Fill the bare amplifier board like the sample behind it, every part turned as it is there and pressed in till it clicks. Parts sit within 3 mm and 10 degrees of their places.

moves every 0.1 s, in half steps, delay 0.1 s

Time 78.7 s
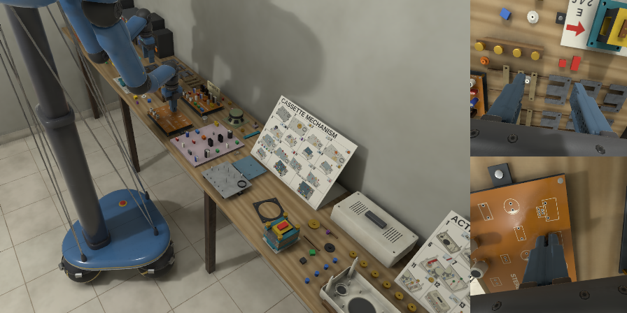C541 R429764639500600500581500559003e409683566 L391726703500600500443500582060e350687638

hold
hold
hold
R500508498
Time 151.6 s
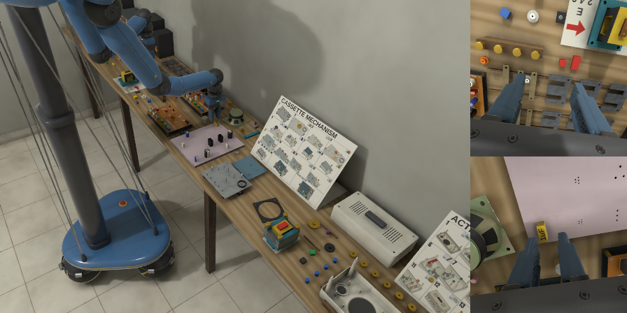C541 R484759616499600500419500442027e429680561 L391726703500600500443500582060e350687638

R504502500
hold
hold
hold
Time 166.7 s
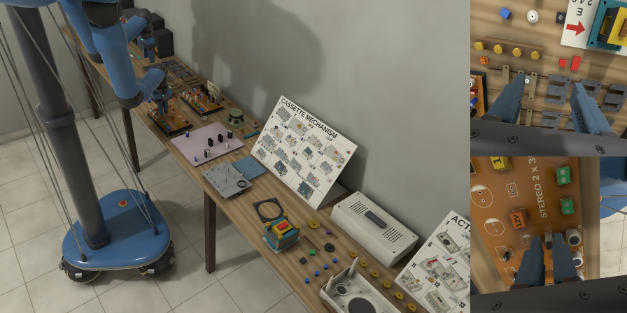C541 R418758626500600501419501442016e403688548 L391726703500600500443500582060e350687638

R551494465
R579498448
R594500436
R600500433
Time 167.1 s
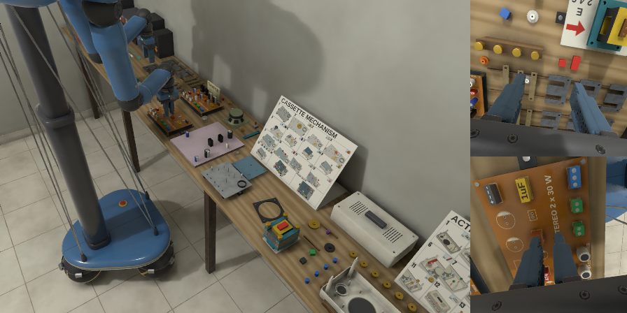C541 R432757617500600500419500442025e404689542 L391726703500600500443500582060e350687638

R602500433
R600500433
R602500433
R602500435
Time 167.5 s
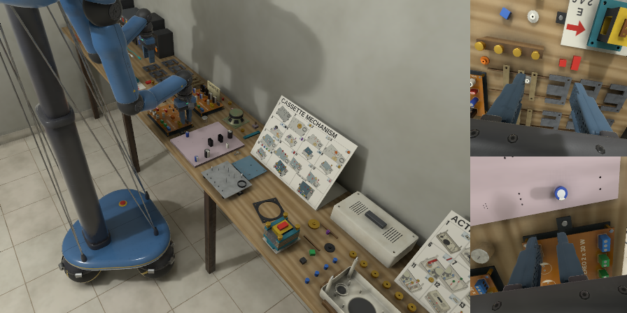C541 R451757604499600500419500442025e405690539 L391726703500600500443500582060e350687638

R602500435
R604500433
R604500433
R602500433
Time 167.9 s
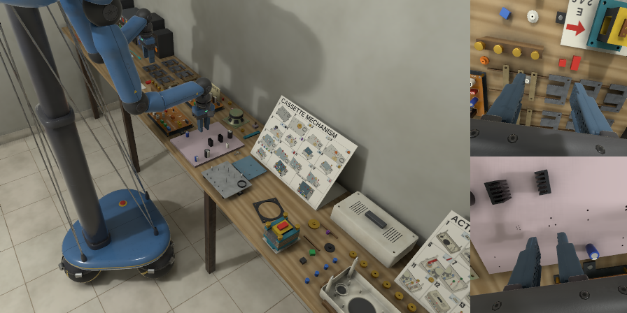C541 R474757589499600500419500442025e411689540 L391726703500600500443500582060e350687638

R598500435
R590500440
R563500460
R537502479
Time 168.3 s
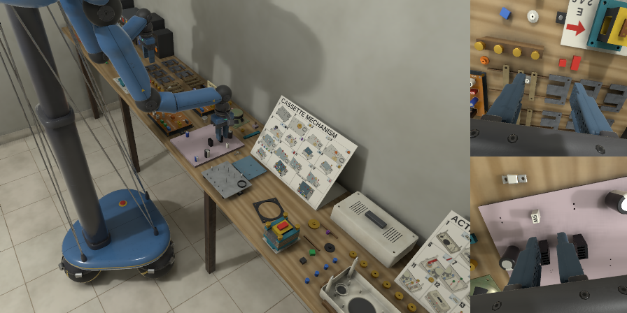C541 R495758575499600500419500442025e423686542 L391726703500600500443500582060e350687638

R514504492
R502504498
R500502500
hold
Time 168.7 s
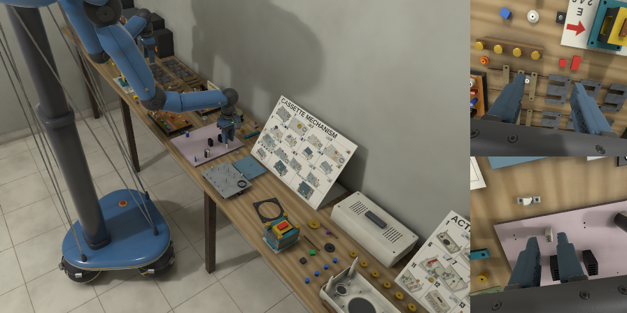C541 R499758572500600500419500442025e427685542 L391726703500600500443500582060e350687638

hold
R500506500
R500514500
R500526500
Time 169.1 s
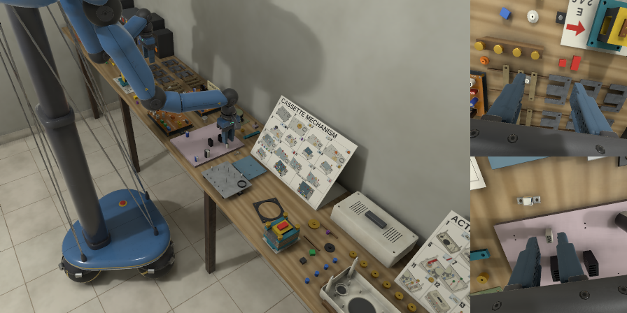C541 R499759572500600500419500442025e427685542 L391726703500600500443500582060e350687638

R500534500
R500528500
R500516500
hold
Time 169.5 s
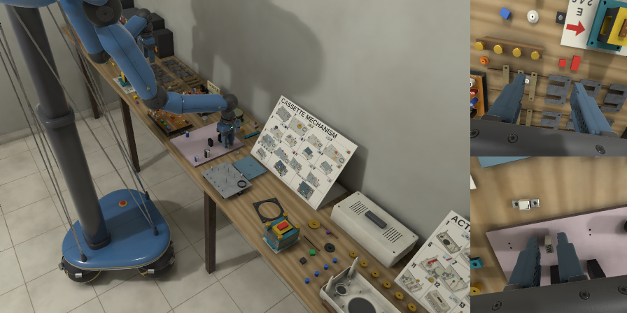C541 R500765572500600500419500442025e429684543 L391726703500600500443500582060e350687638

hold
R500500500500500500475
hold
hold
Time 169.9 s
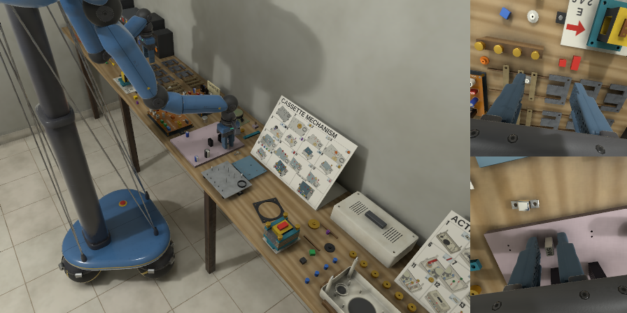C541 R500766572500600500419500442025e429684543 L391726703500600500443500582060e350687638

hold
hold
hold
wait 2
R500490500
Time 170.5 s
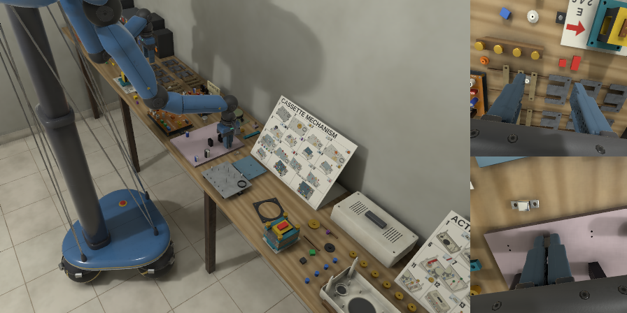C541 R500766572500600500419500442008e429684543 L391726703500600500443500582060e350687638

R500478500
R500458500
R498444500
R492454504500508500500
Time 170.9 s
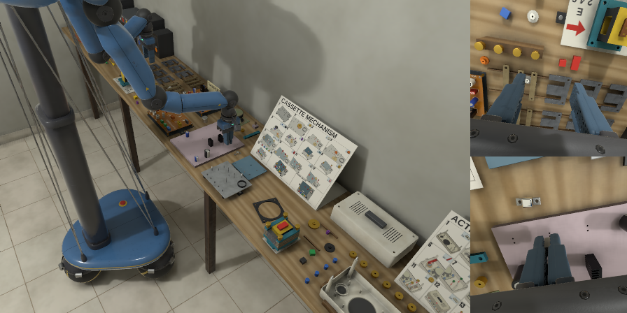C541 R500759572500600500419500442008e427685542 L391726703500600500443500582060e350687638

R482472512500524500500
R463488525500552500500
R445496539500576500500
R433500544502590502500
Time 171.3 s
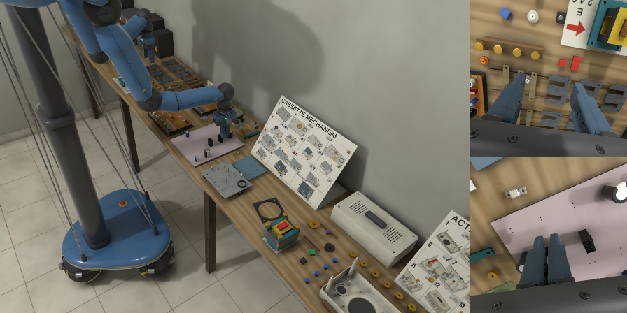C541 R492754577501600499403500475008e421687541 L391726703500600500443500582060e350687638

R431500546502596500500
R431500548500596500500
R431500546500596502500
R433500544502596502500
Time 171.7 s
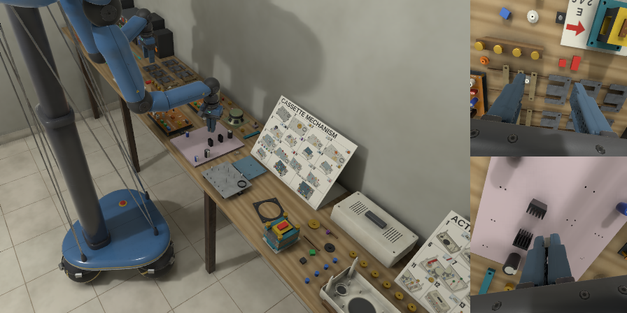C541 R478754587501600499407501538008e414688541 L391726703500600500443500582060e350687638

R435500546502594500500
R435500546500594500500
R433500546500596502500
R433500546502596500500
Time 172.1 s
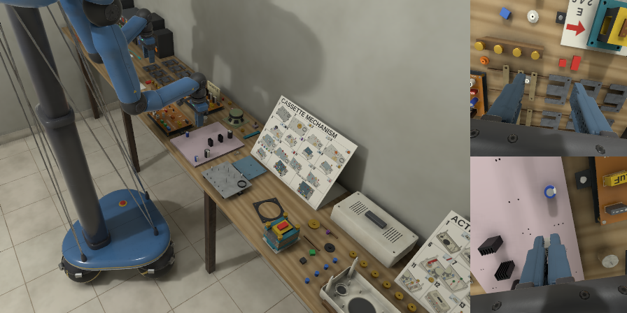C541 R463754597500600499456501590008e408689540 L391726703500600500443500582060e350687638

R433500546502594500500
R433500546502594502500
R433500546502596502500
R435500544500594500500
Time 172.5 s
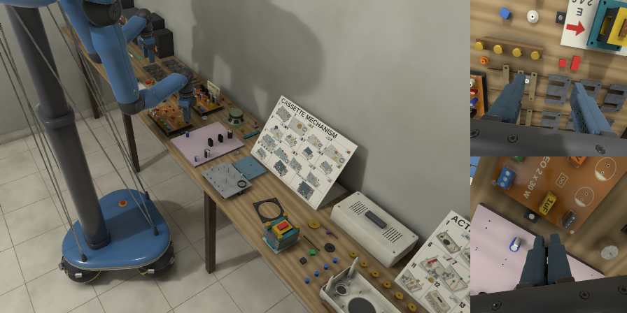C541 R448754607500600500527500596008e406689540 L391726703500600500443500582060e350687638

R437500544500592500500
R447502537502574500500
R467506523502546502500
R486514510500524502500
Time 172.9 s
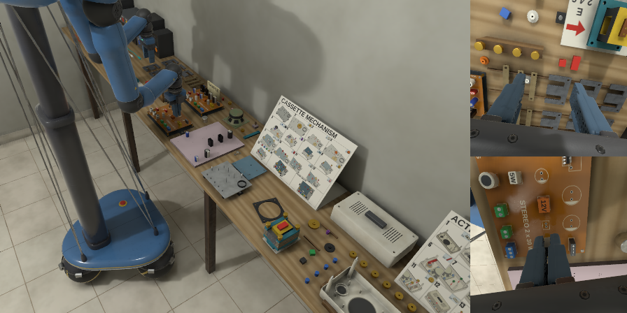C541 R436755616501600500577500564008e404689542 L391726703500600500443500582060e350687638

R496526502500510500500
R500528500
R500520500
R500510500
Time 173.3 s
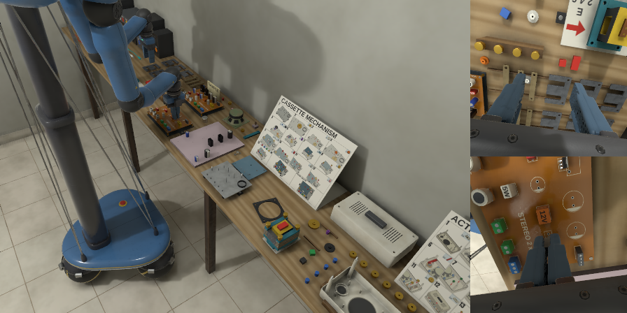C541 R435760617500600500581500558008e405689544 L391726703500600500443500582060e350687638

hold
hold
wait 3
R500498498
hold
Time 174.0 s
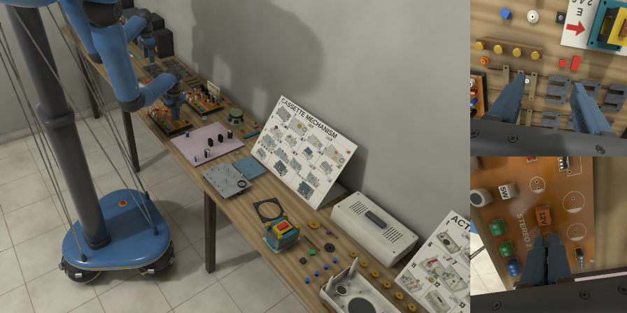C541 R435761617500600500581500558008e405689544 L391726703500600500443500582060e350687638

hold
R500500500
hold
R500502500
R500506500
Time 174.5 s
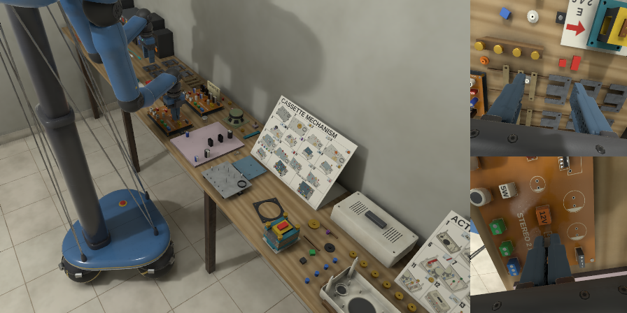C541 R435761617500600500581500558008e405689543 L391726703500600500443500582060e350687638

R500508500
R500508500
R500510500
R500510500
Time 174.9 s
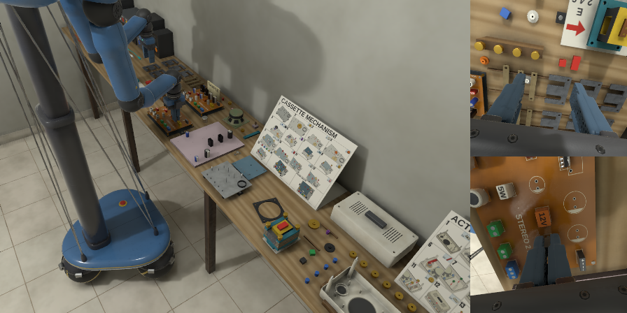C541 R435762617500600500581500558008e405689544 L391726703500600500443500582060e350687638

R500512500
R500514500
R500516498
R500516498
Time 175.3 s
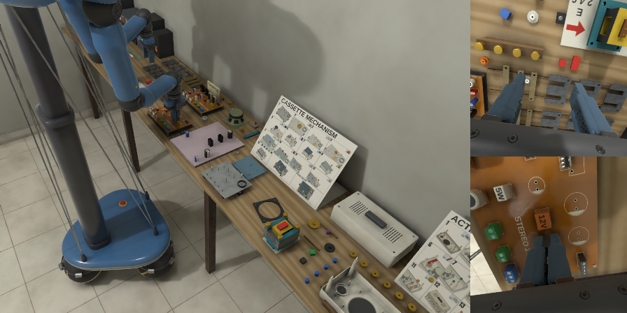C541 R435764617500600500581500558008e405689544 L391726703500600500443500582060e350687638

hold
R500518498
hold
hold
R500508498
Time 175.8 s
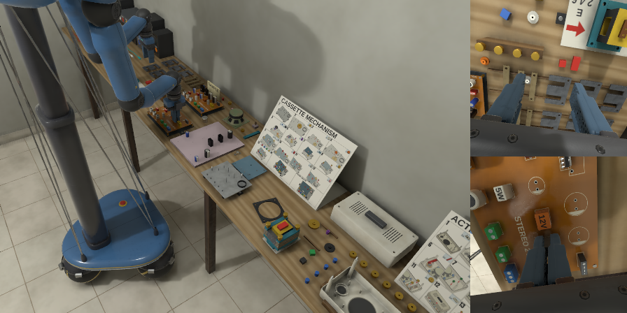C541 R435764617500600500581500558008e405689545 L391726703500600500443500582060e350687638

R500502498500500500510
R500500498500500500508
hold
hold
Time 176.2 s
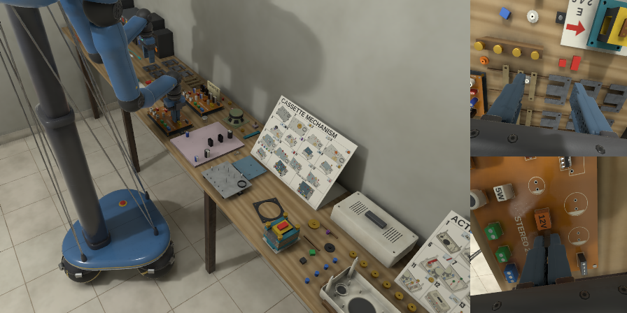C541 R435764617500600500581500558008e405689544 L391726703500600500443500582060e350688638

hold
hold
hold
hold
